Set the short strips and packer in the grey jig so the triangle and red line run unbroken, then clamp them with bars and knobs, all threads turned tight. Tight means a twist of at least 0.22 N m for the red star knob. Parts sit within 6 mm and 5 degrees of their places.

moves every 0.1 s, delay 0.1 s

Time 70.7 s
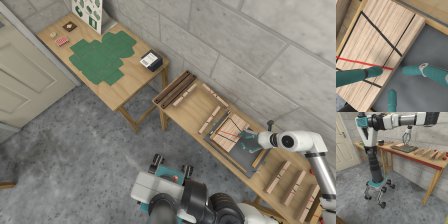C569 R604723294477595522570532436037t500476699i521513699m477513699e636658191 E520569

R538483459497500496500
R542492454496500496500
R544497452496500496500
R545499452496500496500
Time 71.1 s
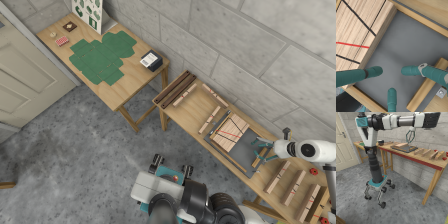C569 R620718278482597519571526435035t500476699i520512699m479512700e631662177 E520569

R545498452496500496500
R544498452495499496500
R544498453495499495500
R544499453495500495500
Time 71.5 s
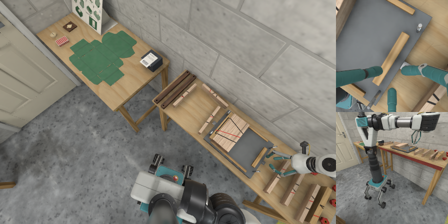C569 R636718261486598514573520434035t500476699i520512699m479512700e624664167 E520569

R544499452495500495500
R545499452496500495500
R545498452496500495500e490507486
R544498452496500496500
